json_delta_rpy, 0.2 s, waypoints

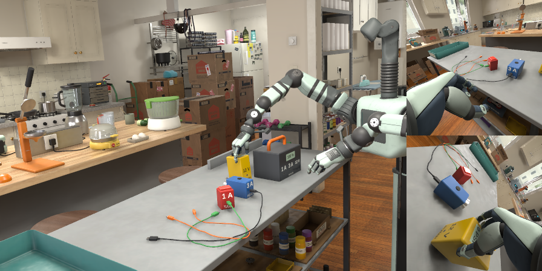R 603 -269 114, 1 -6 -100, 93 36 -1, 37, tips 11 3 105, 13 69 105, 5 38 53, -9 36 47. L 480 123 146, 11 -63 -76, -99 -16 -1, 22, tips 13 -16 104, 13 -63 105, 6 -37 62, -8 -34 55. Base. Camera 1226 1292 573, -27 -94 -20, -95 29 -7

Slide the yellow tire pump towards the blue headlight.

{"right": {"position": {"x": -19.0, "y": 36.0, "z": 1.3}, "rotation": {"roll": -0.4, "pitch": -0.3, "yaw": -2.5}, "grip": 0.28, "thumb": {"thumb_x": 1.3, "thumb_y": 38.9, "thumb_z": -6.8}, "index": {"index_x": 4.6, "index_y": -41.1, "index_z": -15.7}, "middle": {"middle_x": 0.0, "middle_y": 0.0, "middle_z": -0.1}, "ring": {"ring_x": 0.0, "ring_y": 0.0, "ring_z": -0.1}}, "left": {"position": {"x": 0.3, "y": 0.2, "z": 0.1}, "index": {"index_x": -0.1, "index_y": -0.5, "index_z": 0.0}, "middle": {"middle_x": 0.0, "middle_y": 0.0, "middle_z": 0.1}, "ring": {"ring_x": 0.0, "ring_y": 0.0, "ring_z": 0.1}}, "base": {"forward": -0.1, "left": -0.1, "turn_left": 0.0}}
